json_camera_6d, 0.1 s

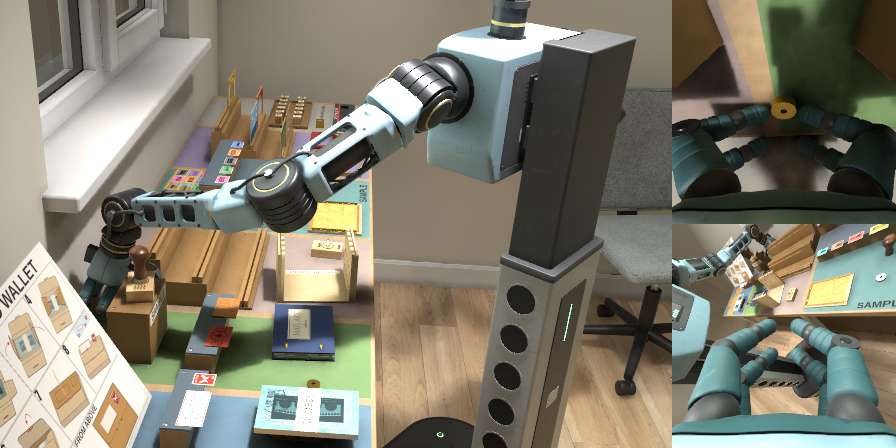R 283 -302 1888, -64 65 -40, -31 26 91, 14, tips 18 -15 131, 19 15 131, -19 15 131, -19 -15 131. L -441 157 1479, -36 83 43, -12 42 -90, 24, tips 19 20 109, 19 -20 109, -19 -21 109, -19 20 109. Base. Camera 795, 6 -90 -42
{"right": {"position": [0.283, -0.302, 1.888], "rotation": [-0.698, -0.715, -0.034, -0.311, 0.260, 0.914], "gripper": 0.014, "thumb": [0.018, -0.015, 0.131], "index": [0.019, 0.015, 0.131], "middle": [-0.019, 0.015, 0.131], "ring": [-0.019, -0.015, 0.131]}, "left": {"position": [-0.441, 0.157, 1.479], "rotation": [0.926, 0.375, 0.051, -0.119, 0.417, -0.901], "gripper": 0.024, "thumb": [0.019, 0.020, 0.109], "index": [0.019, -0.020, 0.109], "middle": [-0.019, -0.021, 0.109], "ring": [-0.019, 0.020, 0.109]}, "base": [0.000, 0.000, 0.000]}

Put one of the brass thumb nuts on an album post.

{"right": {"position": [0.283, -0.302, 1.887], "rotation": [-0.698, -0.715, -0.034, -0.311, 0.260, 0.914], "gripper": 0.014, "thumb": [0.018, -0.016, 0.130], "index": [0.019, 0.015, 0.131], "middle": [-0.019, 0.015, 0.131], "ring": [-0.019, -0.015, 0.131]}, "left": {"position": [-0.441, 0.160, 1.480], "rotation": [0.925, 0.376, 0.053, -0.119, 0.419, -0.900], "gripper": 0.015, "thumb": [0.019, 0.015, 0.109], "index": [0.019, -0.016, 0.109], "middle": [-0.019, -0.016, 0.109], "ring": [-0.019, 0.015, 0.109]}, "base": [0.000, 0.000, 0.000]}
